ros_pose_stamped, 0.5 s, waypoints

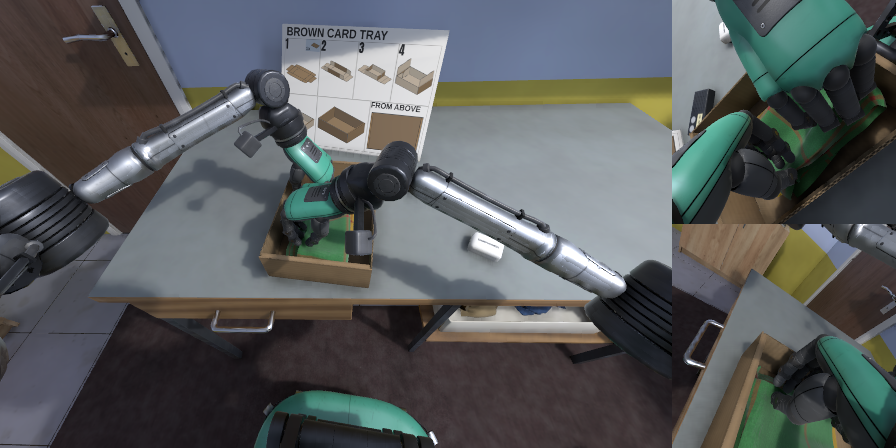R 418 116 849, 2 17 -99, 12 98 17, 5, tips 15 37 124, 21 57 126, 4 57 125, -12 58 121, -28 59 109. L 527 138 842, 4 31 -95, 12 94 31, 5, tips 15 -37 125, 21 -57 126, 4 -57 125, -13 -57 121, -28 -60 109. Base. Head 8 40. Camera 170 12 1222, 61 11 -78, 13 -99 -3
right_pose: {position: {x: 0.4181, y: 0.1158, z: 0.8490}, orientation: {x: 0.059, y: 0.995, z: 0.084, w: 0.005}}
right_gripper: {position: 0.0053}
right_thumb: {thumb_x: 0.0149, thumb_y: 0.0366, thumb_z: 0.1241}
right_index: {index_x: 0.0205, index_y: 0.0569, index_z: 0.1256}
right_middle: {middle_x: 0.0039, middle_y: 0.0569, middle_z: 0.1253}
right_ring: {ring_x: -0.0125, ring_y: 0.0575, ring_z: 0.1212}
right_little: {little_x: -0.0278, little_y: 0.0593, little_z: 0.1090}
left_pose: {position: {x: 0.5274, y: 0.1375, z: 0.8420}, orientation: {x: 0.064, y: 0.986, z: 0.157, w: 0.012}}
left_gripper: {position: 0.0053}
left_thumb: {thumb_x: 0.0147, thumb_y: -0.0366, thumb_z: 0.1246}
left_index: {index_x: 0.0209, index_y: -0.0566, index_z: 0.1256}
left_middle: {middle_x: 0.0037, middle_y: -0.0572, middle_z: 0.1252}
left_ring: {ring_x: -0.0128, ring_y: -0.0573, ring_z: 0.1213}
left_little: {little_x: -0.0277, little_y: -0.0598, little_z: 0.1093}
base: {forward: 0.0000, left: 0.0000, turn_left: 0.000}
head: {pan: 0.138, tilt: 0.700}

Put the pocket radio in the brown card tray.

right_pose: {position: {x: 0.4182, y: 0.1158, z: 0.8493}, orientation: {x: 0.059, y: 0.995, z: 0.084, w: 0.006}}
right_gripper: {position: 0.0140}
right_thumb: {thumb_x: 0.0147, thumb_y: 0.0319, thumb_z: 0.1241}
right_index: {index_x: 0.0205, index_y: 0.0614, index_z: 0.1256}
right_middle: {middle_x: 0.0039, middle_y: 0.0614, middle_z: 0.1253}
right_ring: {ring_x: -0.0125, ring_y: 0.0620, ring_z: 0.1213}
right_little: {little_x: -0.0279, little_y: 0.0636, little_z: 0.1090}
left_pose: {position: {x: 0.5275, y: 0.1386, z: 0.8419}, orientation: {x: 0.064, y: 0.986, z: 0.157, w: 0.012}}
left_gripper: {position: 0.0141}
left_thumb: {thumb_x: 0.0146, thumb_y: -0.0320, thumb_z: 0.1246}
left_index: {index_x: 0.0209, index_y: -0.0609, index_z: 0.1256}
left_middle: {middle_x: 0.0037, middle_y: -0.0616, middle_z: 0.1252}
left_ring: {ring_x: -0.0128, ring_y: -0.0615, ring_z: 0.1213}
left_little: {little_x: -0.0277, little_y: -0.0643, little_z: 0.1093}
base: {forward: 0.0000, left: 0.0002, turn_left: 0.000}
